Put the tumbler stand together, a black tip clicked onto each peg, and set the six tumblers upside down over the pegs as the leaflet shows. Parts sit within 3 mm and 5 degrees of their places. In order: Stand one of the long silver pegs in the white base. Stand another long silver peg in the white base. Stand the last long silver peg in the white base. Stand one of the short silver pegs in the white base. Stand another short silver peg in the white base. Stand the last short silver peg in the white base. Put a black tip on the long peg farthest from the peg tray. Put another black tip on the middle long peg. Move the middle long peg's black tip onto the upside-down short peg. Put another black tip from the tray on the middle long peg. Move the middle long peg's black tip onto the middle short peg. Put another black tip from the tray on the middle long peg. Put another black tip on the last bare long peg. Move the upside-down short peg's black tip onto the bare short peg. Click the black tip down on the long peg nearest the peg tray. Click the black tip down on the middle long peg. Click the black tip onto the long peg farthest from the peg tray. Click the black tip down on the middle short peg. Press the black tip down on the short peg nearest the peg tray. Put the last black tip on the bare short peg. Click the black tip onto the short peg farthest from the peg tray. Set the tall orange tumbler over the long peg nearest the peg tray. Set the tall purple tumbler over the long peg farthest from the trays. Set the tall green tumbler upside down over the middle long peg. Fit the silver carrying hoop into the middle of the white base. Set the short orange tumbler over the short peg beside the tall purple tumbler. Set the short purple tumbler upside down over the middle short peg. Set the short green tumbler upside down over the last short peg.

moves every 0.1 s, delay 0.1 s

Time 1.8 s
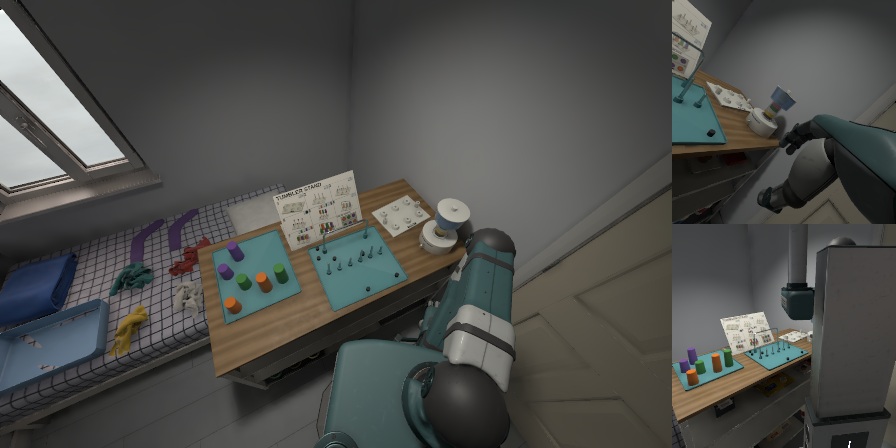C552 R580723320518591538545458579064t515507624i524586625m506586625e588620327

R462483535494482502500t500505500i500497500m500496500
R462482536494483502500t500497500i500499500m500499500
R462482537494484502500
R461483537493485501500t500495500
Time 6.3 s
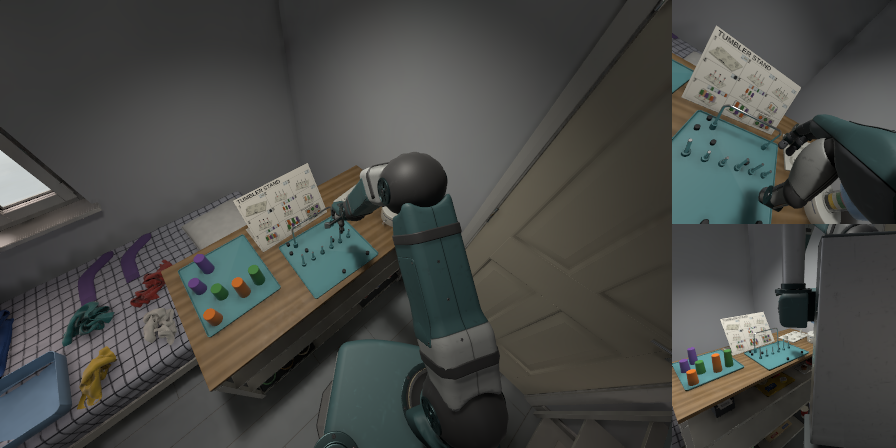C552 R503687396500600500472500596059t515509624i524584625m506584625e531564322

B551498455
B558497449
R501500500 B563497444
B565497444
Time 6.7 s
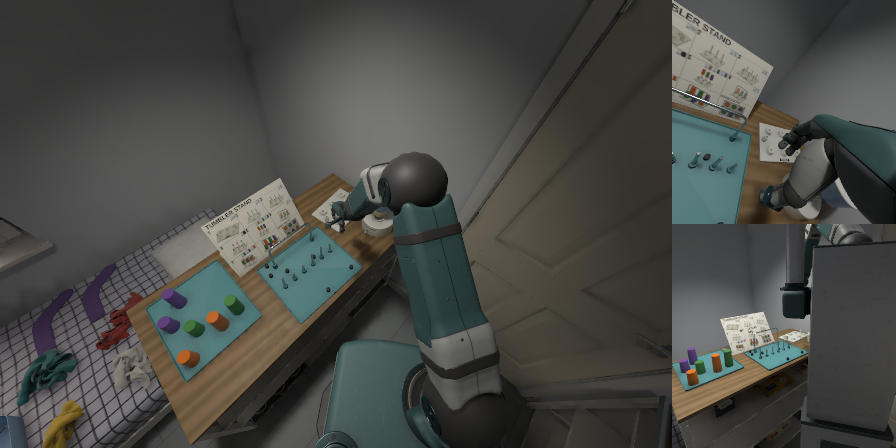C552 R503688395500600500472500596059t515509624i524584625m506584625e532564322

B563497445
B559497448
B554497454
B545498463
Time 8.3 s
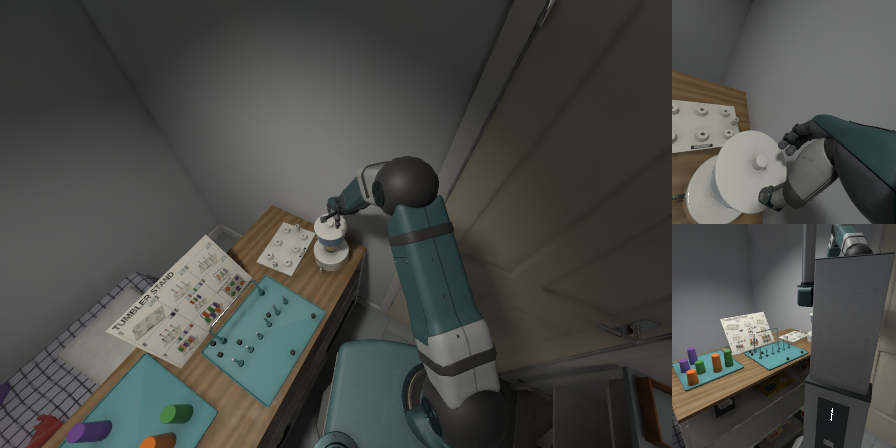C552 R497687403500600500470500595059t515509624i524584625m506584625e527569321

R473500539
R480499530
R487499520501499500500
R492499511
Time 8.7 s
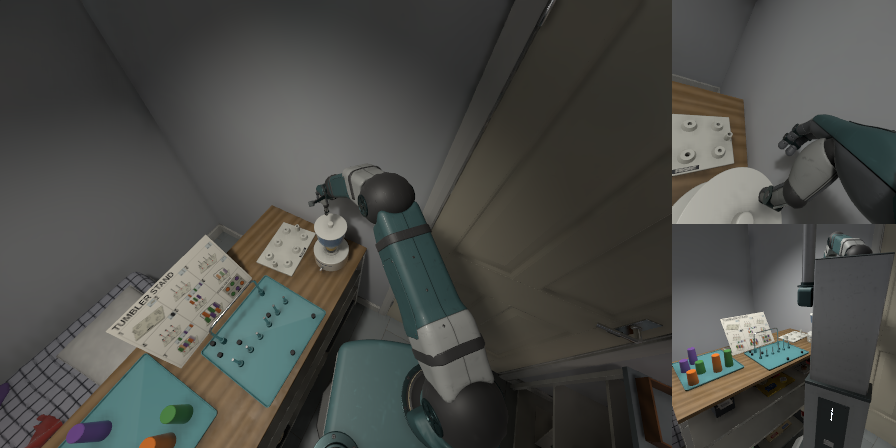C552 R487688419500600499468501595059t515509624i524584625m506584625e523582327

R496500505
R498500502
hold
hold
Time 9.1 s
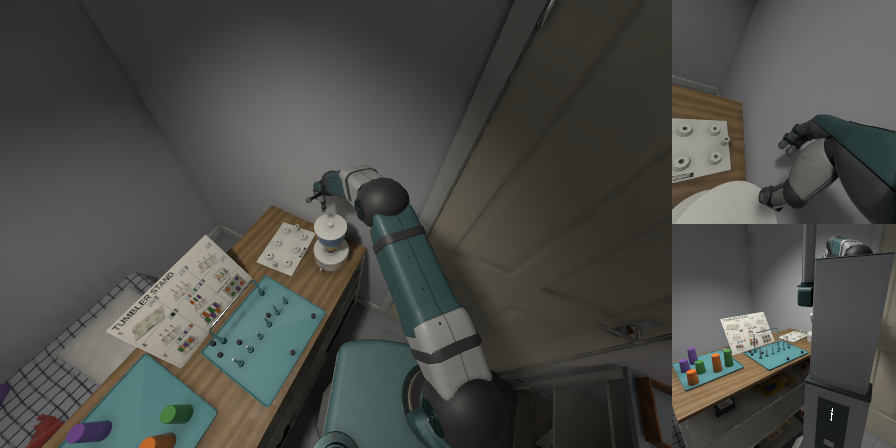C552 R484687422500600499467501594059t515509624i524584625m506584625e522585328

hold
B503500504
B511500517
B523501534
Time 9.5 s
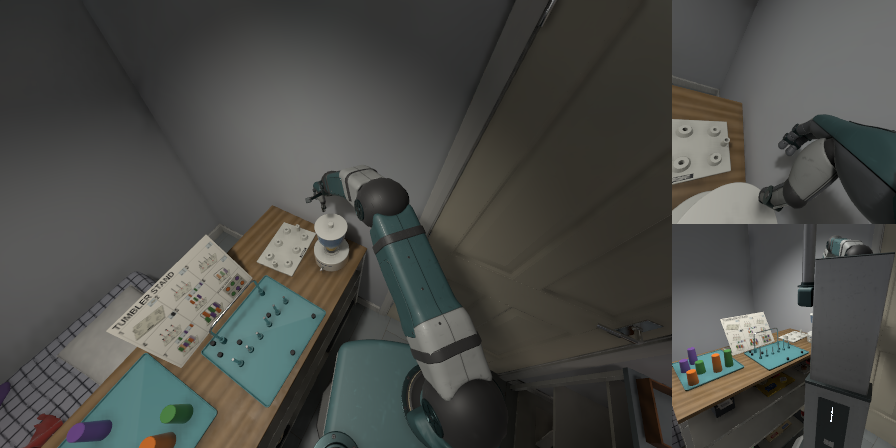C552 R484687422500600500467500594059t515509624i524584625m506584625e522585328

R499501502500500500500 B534502551
R498502502 B541502562
B545503566
B544503566
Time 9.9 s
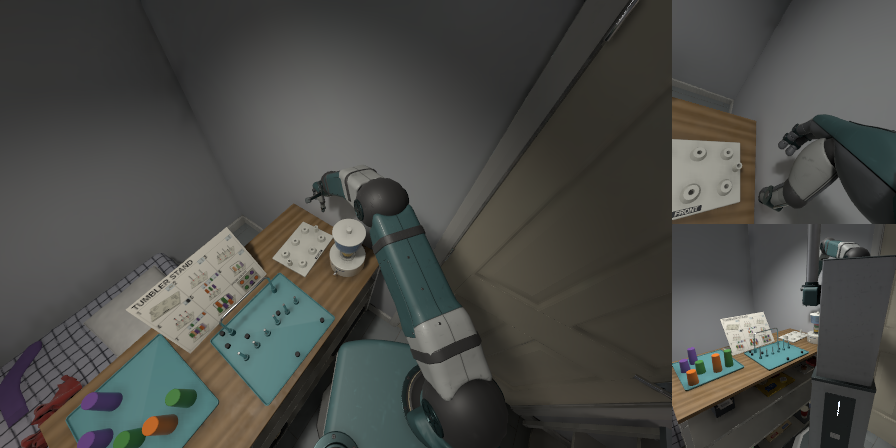C552 R484688422500600500467500594059t515509624i524584625m506584625e523585326

B540502559
B532502546
B522501531
R501498499 B509500513
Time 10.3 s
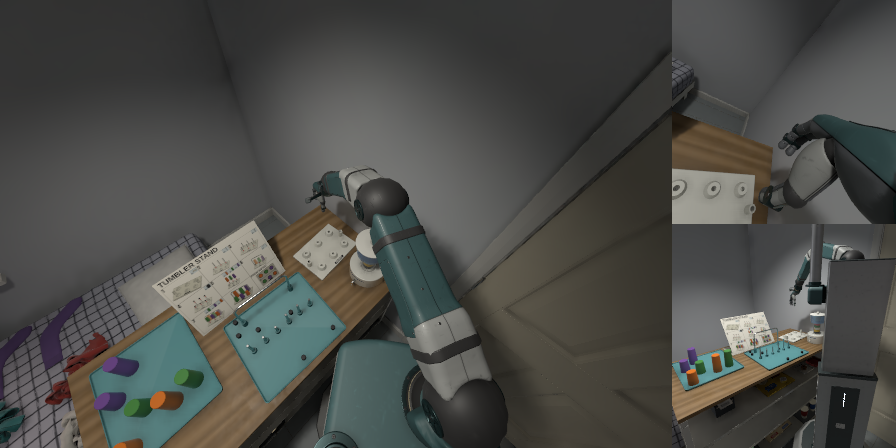C552 R484688422500600499467500594059t515509624i524584625m506584625e522585326

R502498498
hold
hold
R500501502
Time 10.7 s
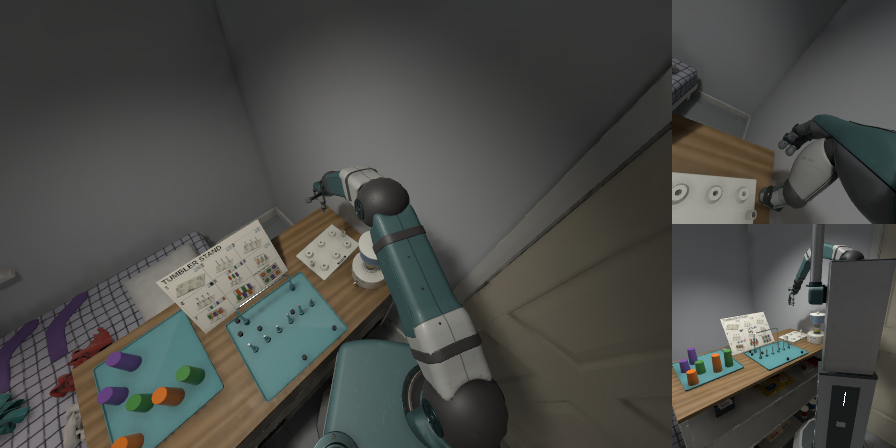C552 R484687422500600500467500594059t515509624i524584625m506584625e521585328

hold
hold
hold
hold
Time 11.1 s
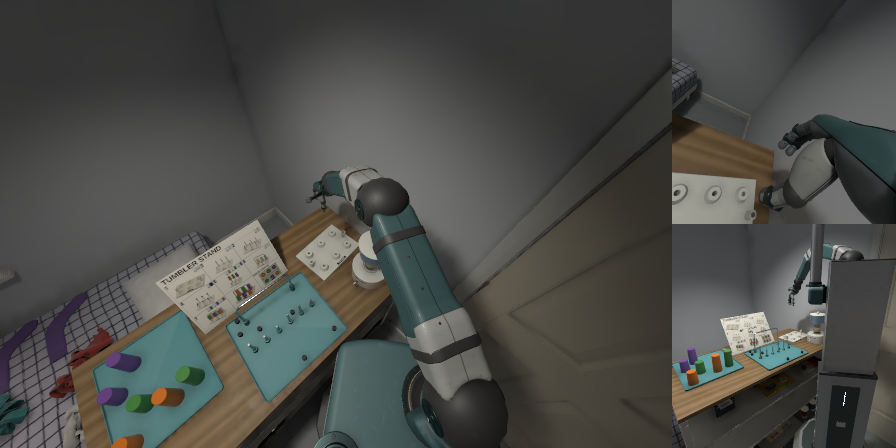C552 R484687422500600500467500594059t515509624i524584625m506584625e522585328

hold
R500501500
R500504500e500505500
R500510500e500510500
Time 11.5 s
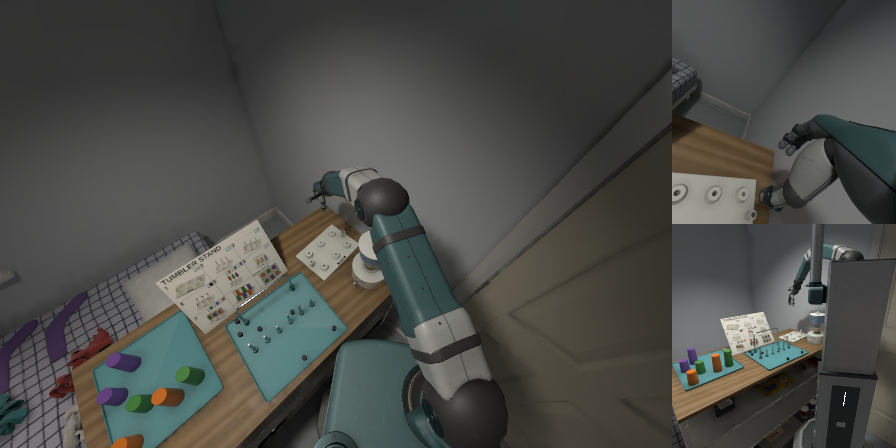C552 R484688422500600500467500594059t515509624i524584625m506584625e521585328

R500516500e500515500
R500520500e500519500
R501524499e500523500
R501526500e500525501
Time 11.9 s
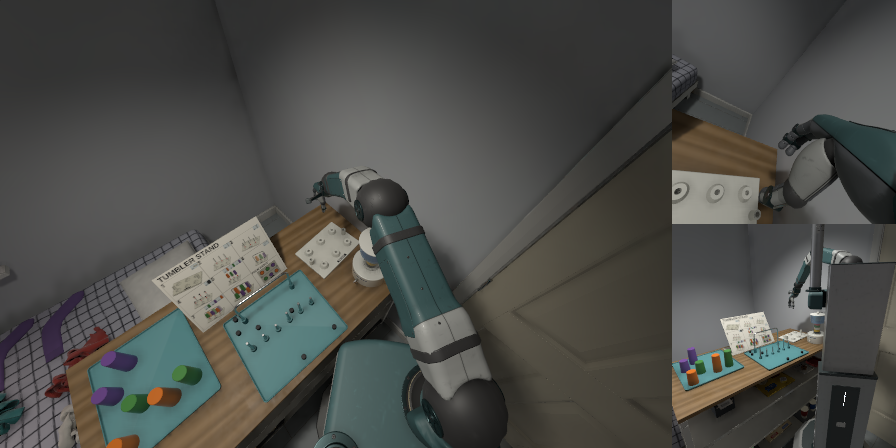C552 R484689422500600500467500594059t515509624i524584625m506584625e521584328

R500523500e500523501
R500521500e500521500
R500520500e500520500
R500519500e500520500
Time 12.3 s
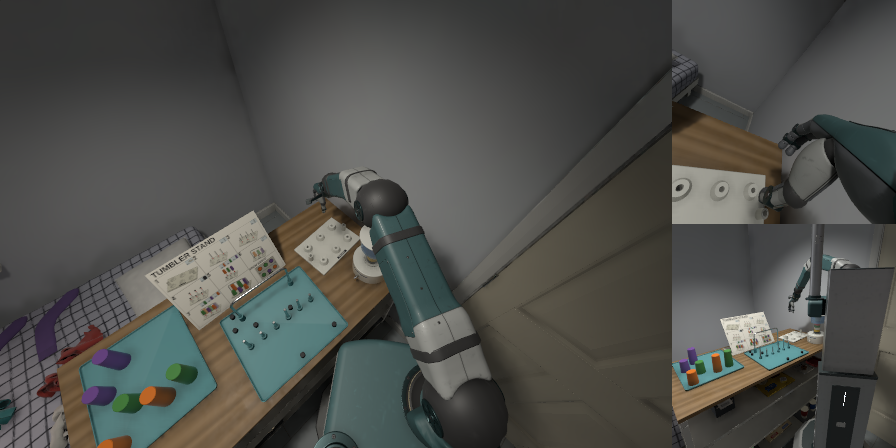C552 R484689422500600500467500594059t515509624i524584625m506584625e521585328

R500519500e500520500
R500521500e500521500
R500521500e500521500
R500519500e500519500
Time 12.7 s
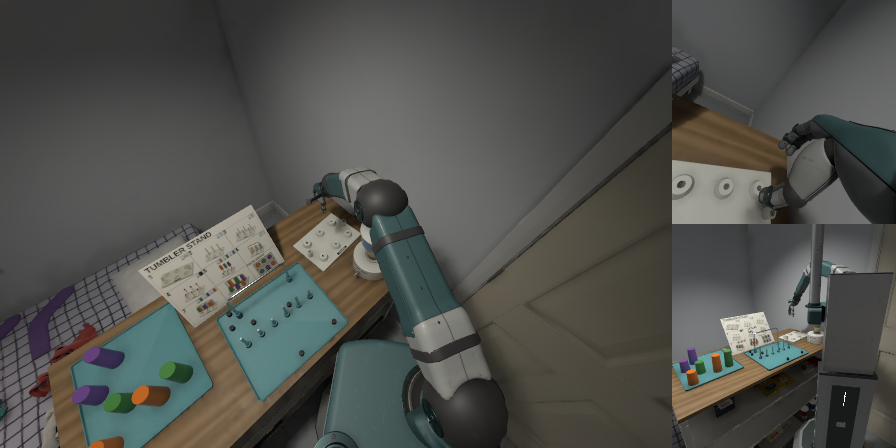C552 R484690422500600500467500594059t515509624i524584625m506584625e521585328

R501518500e500518500
R501518500e500518500
R500518500e500519500
R500519500e500519500
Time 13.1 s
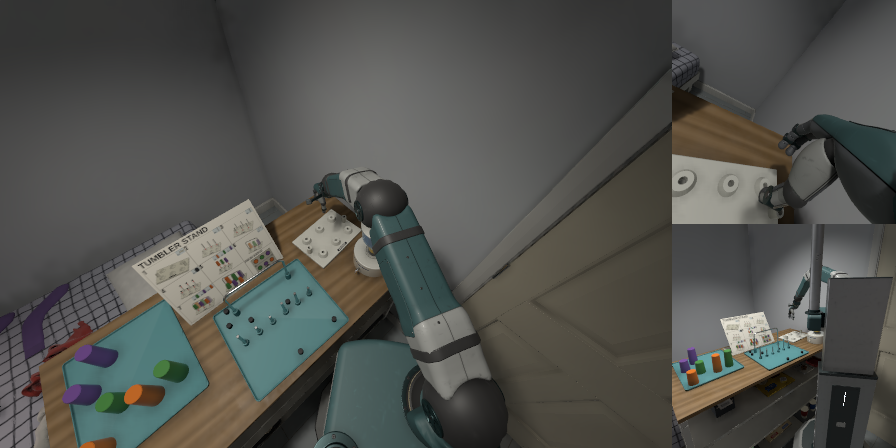C552 R484690422500600500467500594059t515509624i524584625m506584625e521585328

R500518500e500518500
R500517499e500517500
R500517500e500518499
R500520500e500520500
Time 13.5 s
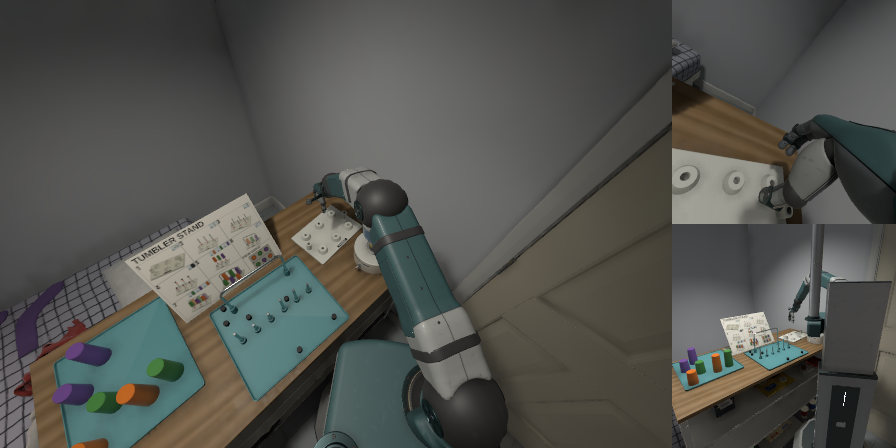C552 R484689422500600500467500594059t515509624i524584625m506584625e521585328

R500520500e500520500
R500520500e500520500
R500518500e500519499
R501515500e501517499
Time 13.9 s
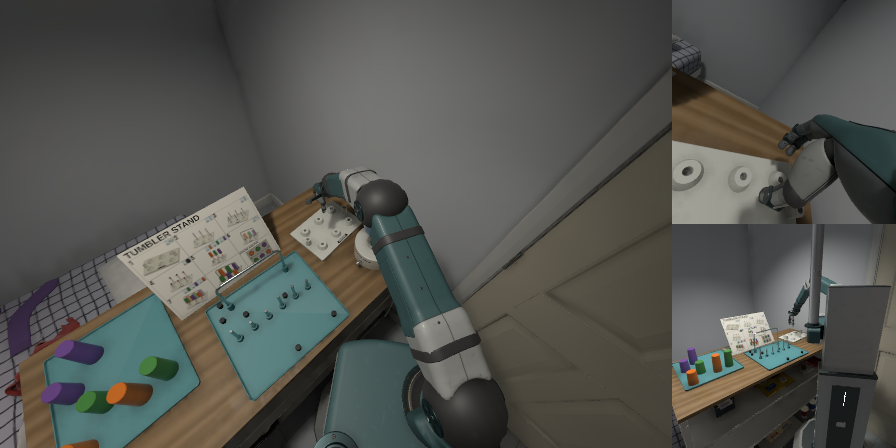C552 R484689422500600500467500594059t515509624i524584625m506584625e521585328

R501509500e501511498
R500504499
hold
R500500500
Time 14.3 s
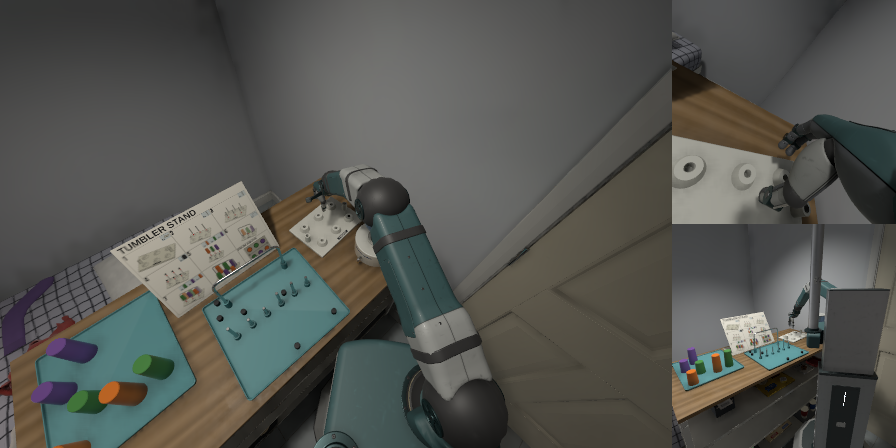C552 R484687422500600500467500594059t515509624i524584625m506584625e522585328

hold
hold
R498509499
R496517498500499500500
R495525496
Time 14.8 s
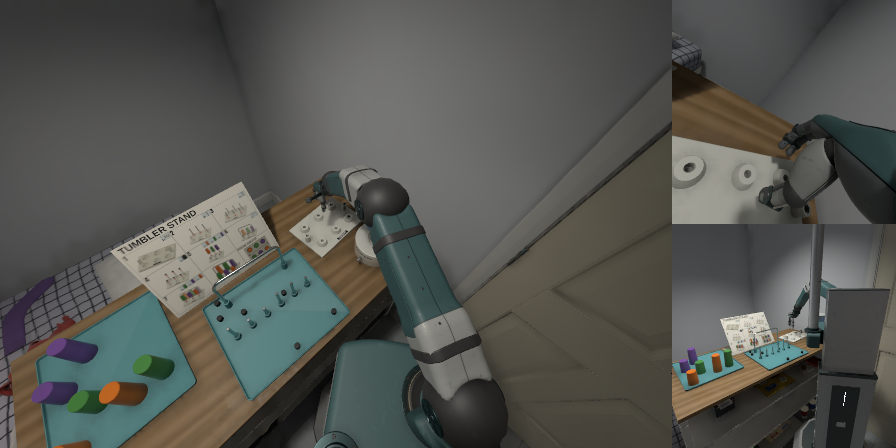C552 R484689422500600500467500594059t515509624i524584625m506584625e521586328

R494529496500499500500
R494530496
R496526498501499500500
R498520499
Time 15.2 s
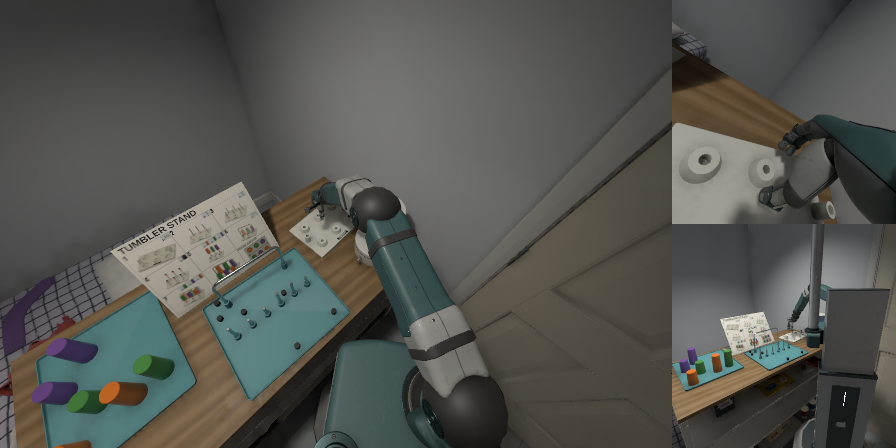C552 R482700420500600499465501594059t515509624i524584625m506584625e519593330

R499513499
R500509499
R500505500
hold
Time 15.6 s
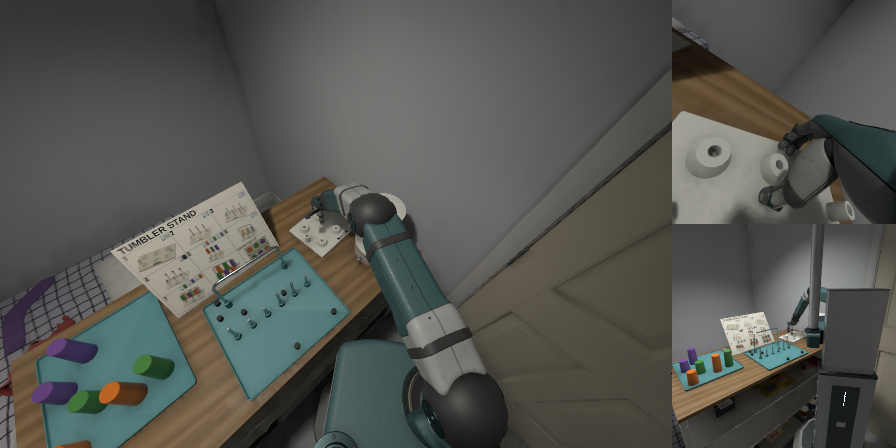C552 R481707420500600500465500594059t515509624i524584625m506584625e519598331

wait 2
Rm501501500
Rt500506500i500495500m500495500
hold
Ri500495500
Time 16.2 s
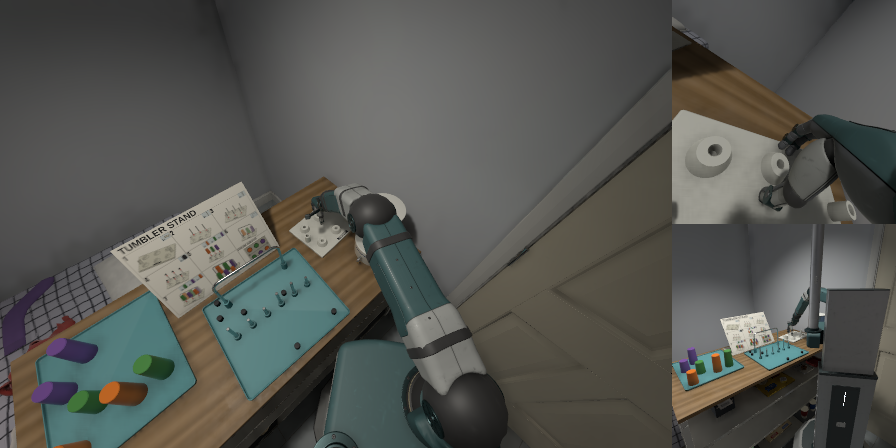C552 R481707420500600500465500594056t515511624i524582625m506582625e519598331

Rt500505500i500495500m500495500
Ri500495500m500495500
Rt500504500i500495500m500495500
Rt500504500i500495500m500495500
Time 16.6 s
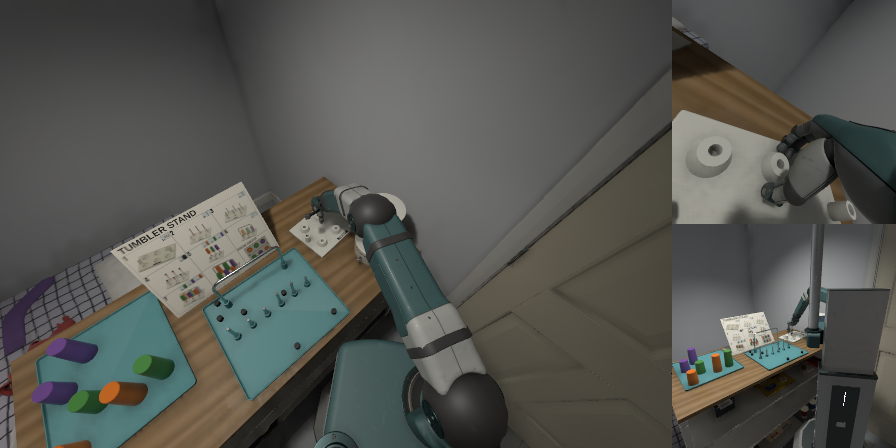C552 R481707420500600500465500594045t515515624i524576625m506576625e519598331

Rt500504500i500495500m500495500
Rt500505500i500495500m500496500
Rt500501500i500499500m501500500
Rt500506499i500497499m500498499
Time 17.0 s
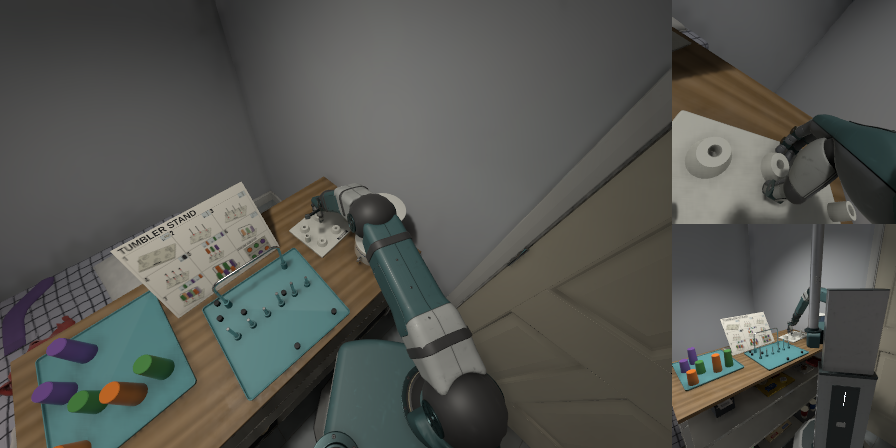C552 R481707420500600500465500594038t515519624i524572626m506571625e519598331

Rt501513497i499494498m500494498
Rt501517496i499491498m499492497
hold
R498501499t501515497i499490498m500491498
R493501499500499500500
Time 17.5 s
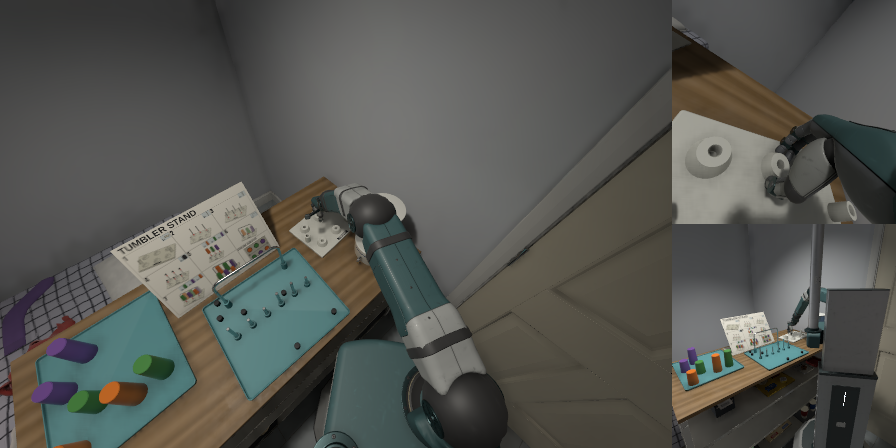C552 R481707420500600500465500594032t515524623i524570625m506570625e519598331

R488501499500498500500m500490498
R485501499499498500500i499493499
R483501500499498500500t506517496i500497499
R482502500500498500500i500498500m500493498
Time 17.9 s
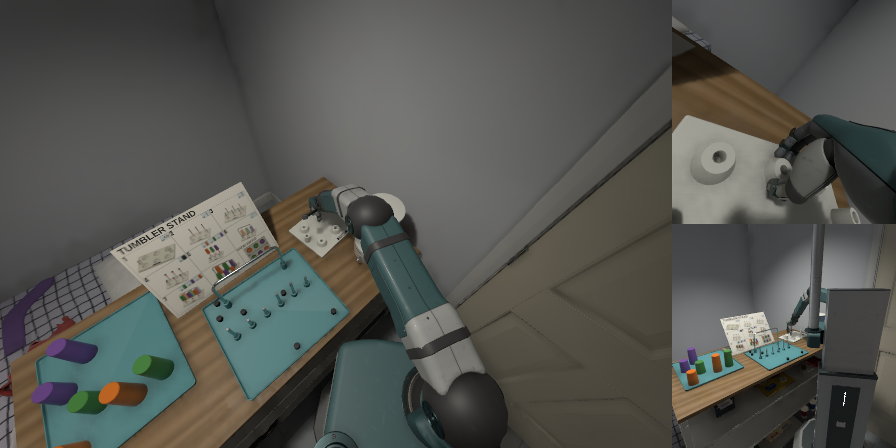C552 R477707420500600500463501593028t511523624i523562624m506568625e516600331

R484502501501498500500t506519496i500496500m500492498
R487500501501498500500t500509498i500495500m500495499
R491500499i500496499m500495499
R494500500t499503499i500496499m500495499
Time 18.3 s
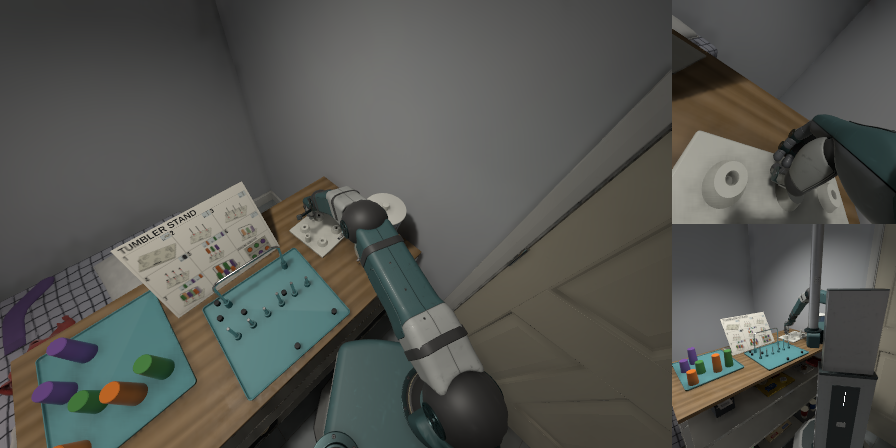C552 R471707420500600500460500592003t518541620i523559623m506560623e515602330

R497500500500500500500t500504500i499496500m500496500
Rt498491505i501504503m501503504
Rt498492505i501502503m501501504
Rt499496503i501500501m500499502
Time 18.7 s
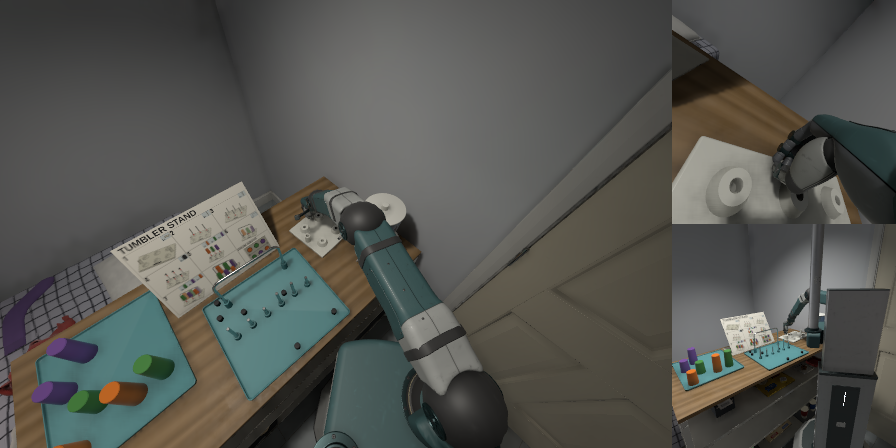C552 R470707420500600500460500591002t516539622i523556624m506557624e514603330

Rt500503501i501497501m500496501
R501500500t500494500i500506500m500508500
R501492500t500489500i500510500m500513500
R500482499t500487500i500512500
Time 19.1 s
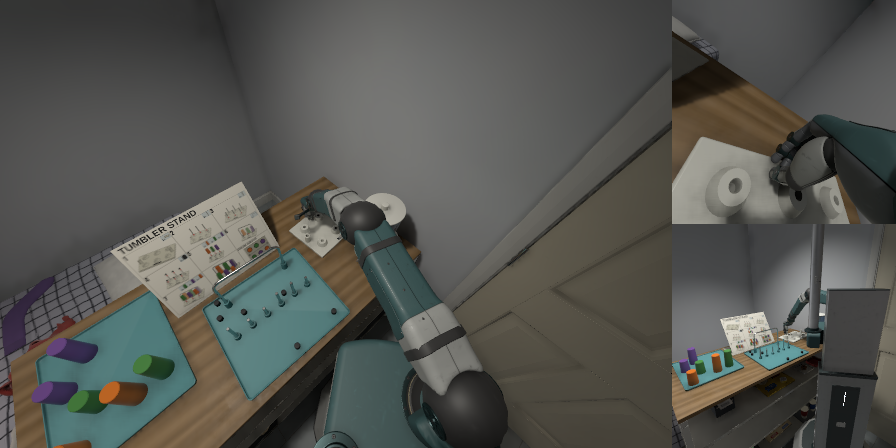C552 R470707420500600500460500591004t515537624i524556626m506556626e514603330

R500475493t500494500i500506500m500505500
R500475484500499500500t500499500
R499477471500498500500
R498479458500497500500
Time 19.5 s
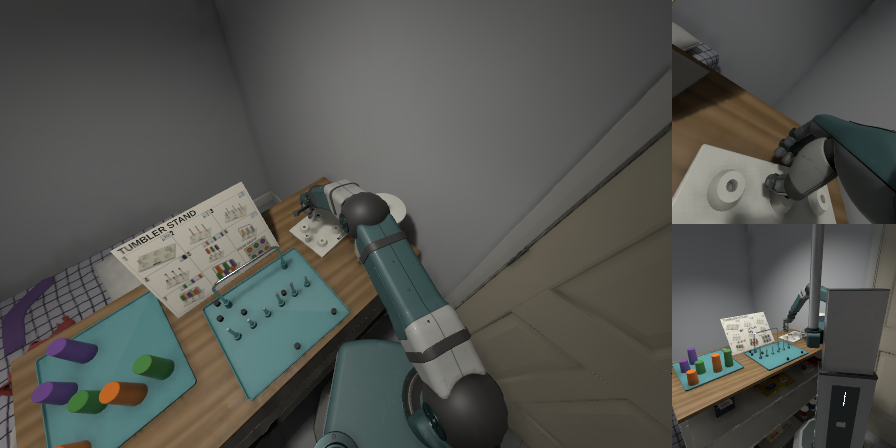C552 R470698417500600500459500591026t515526624i524567625m506567625e514593327

R498481450499496500500
R498484447499496499500
R497488447499495500500
R497491446499495500500
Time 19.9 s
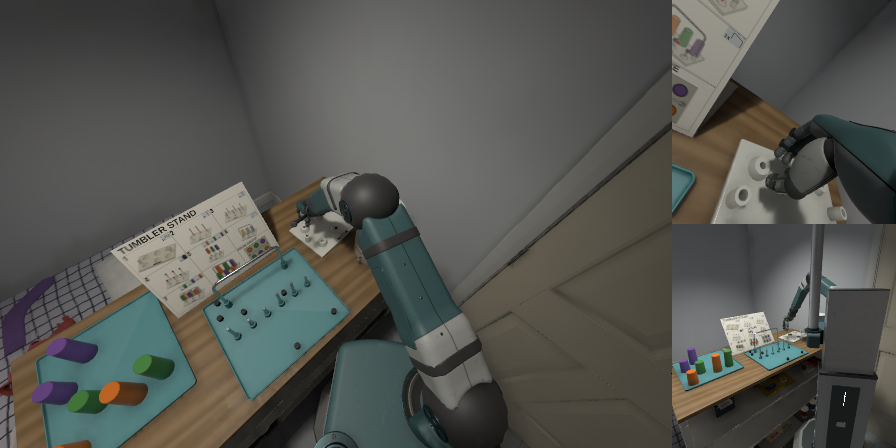C552 R469689394500600501454499589025t515527624i524567625m506567625e514570316

R497494445499495500500
R498495444499494500500
R497495444499494499500
R497494445499493499500
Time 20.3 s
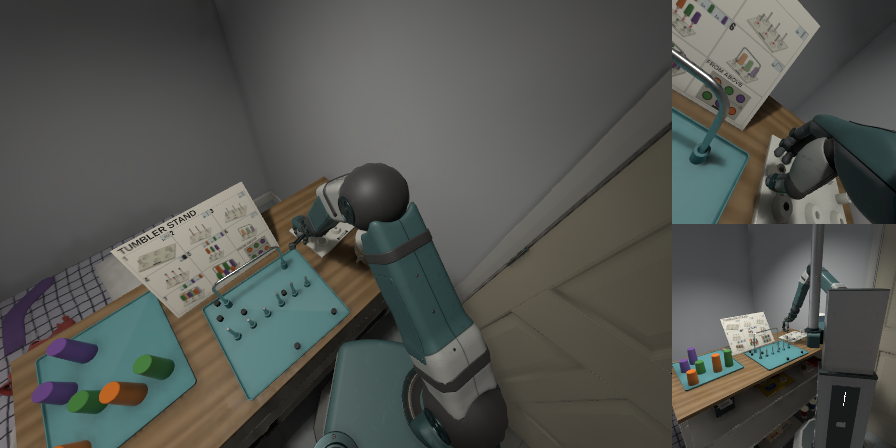C552 R469686371500600501447499585025t515527624i524567625m506567625e513559307

R496493445499493500500
R494493445499492500500
R491494448499492500500
R490495452499492500500
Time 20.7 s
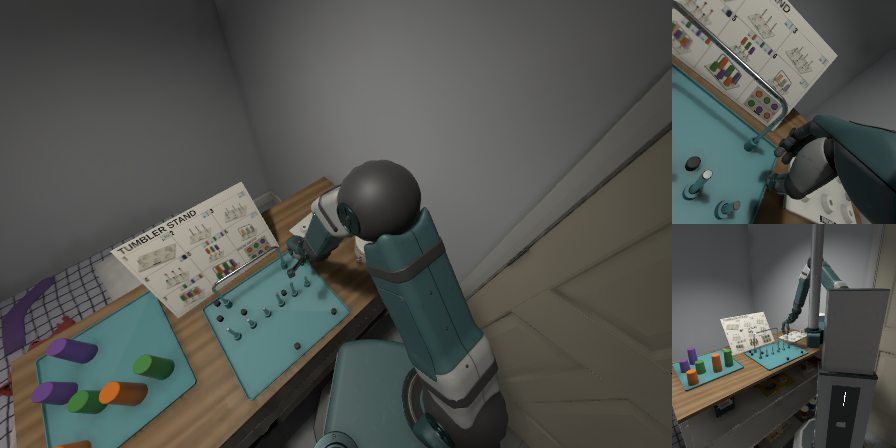C552 R468684351500600501439499579025t515527624i524567625m506567625e512553299

R491497463499493500500
R493499475499495500500
R495500486499497500500
R497500492
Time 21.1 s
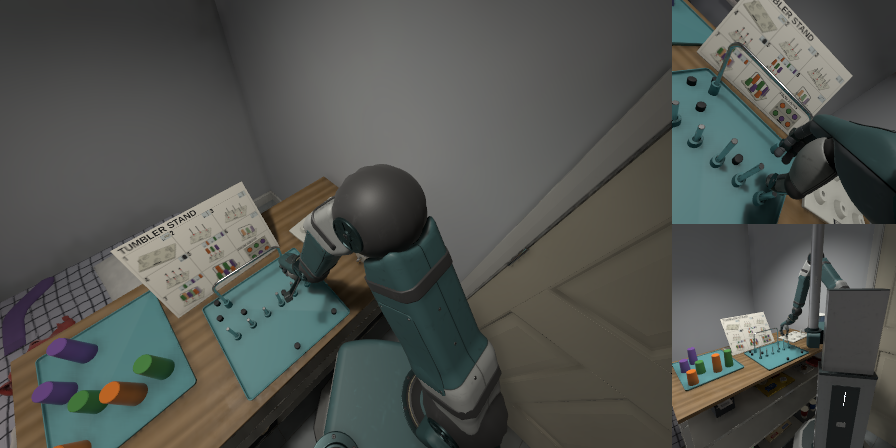C552 R464682335500600500431500573025t515527624i524567625m506567625e511548291

R498500496500499500500
hold
hold
R500500500
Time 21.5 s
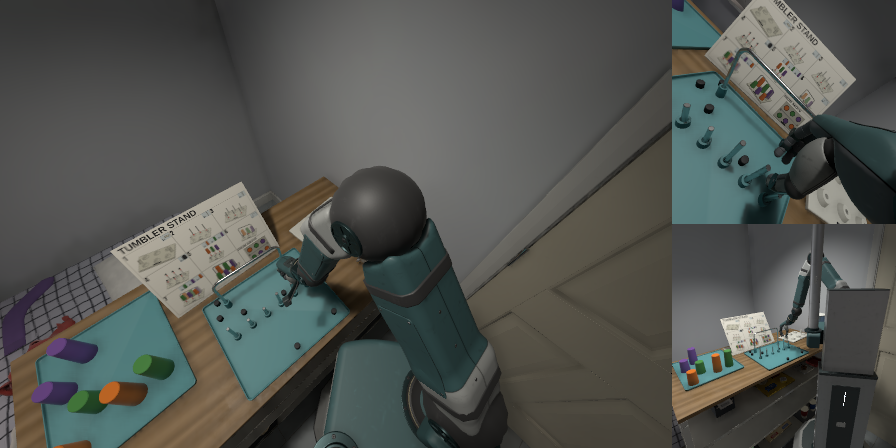C552 R464682334500600500430500572025t515527624i524567625m506567625e511548291

R500501500
R499508499
R498517498
R498525498
R500529499
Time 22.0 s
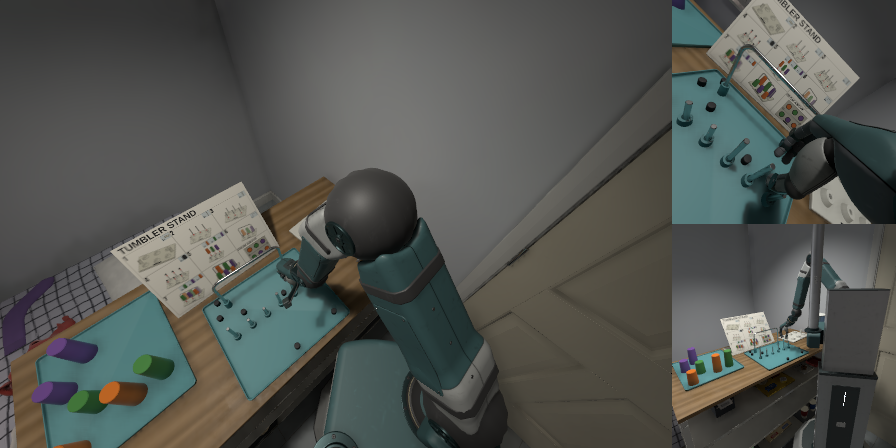C552 R463687333500600500430500572025t515527624i524567625m506567625e507553294

R500525500500500500500
R500518500
R500511500
R501506500
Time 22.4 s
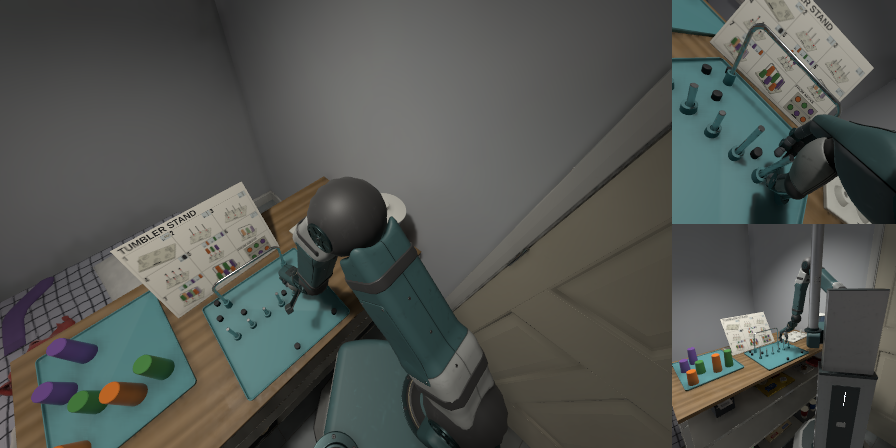C552 R463696333500600500430500572025t515527624i524567625m506567625e503559298

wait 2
R500500500
hold
Rt500505500i500495500m500495500
hold
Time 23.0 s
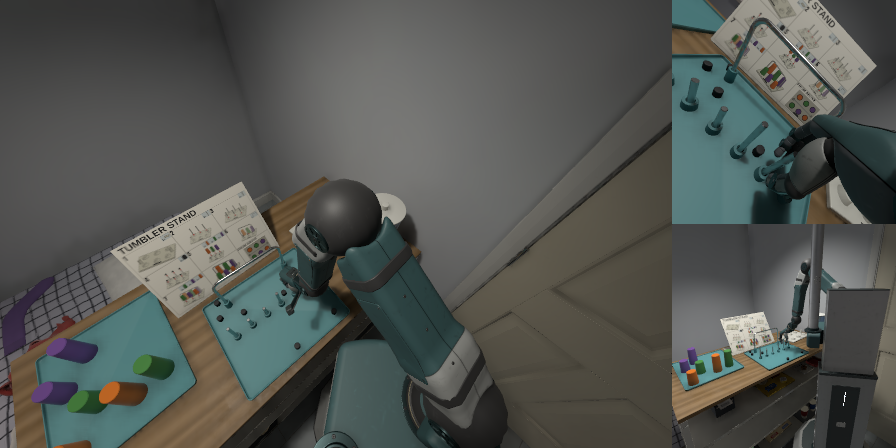C552 R463698333500600500430500572025t515527624i524567625m506567625e502560299

Rt500505500i500495500m500495500
Rt500504500i500495500m500495500
Rt500504500i500495500m500495500
Rt500504500i500495500m500495500
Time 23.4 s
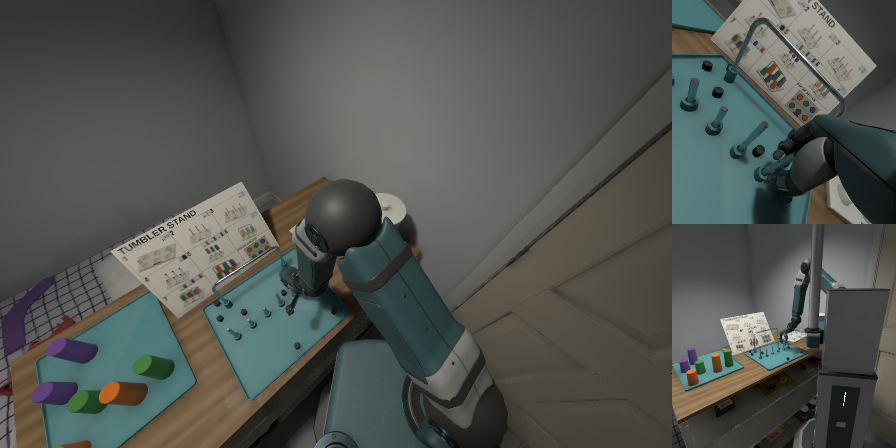C552 R463698333500600500430500572012t515533624i524560626m506560626e502560299

Rt500504500i500494500m500494500
Rt500504500i500494500m500494500
Rt500505500i500494500m500494500
Rt500504499i499498499m500499499
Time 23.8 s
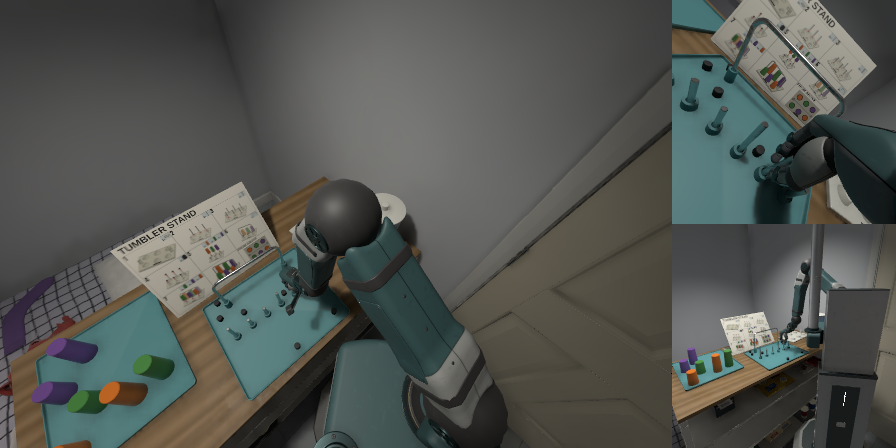C552 R463698333500600500430500572004t516536625i524555626m507555626e502560299

Rt500508497i499498498m499498497
Rt501511495i498497497m499496496
R500499500t501510496i499496498
R500492500i499493498m500495498
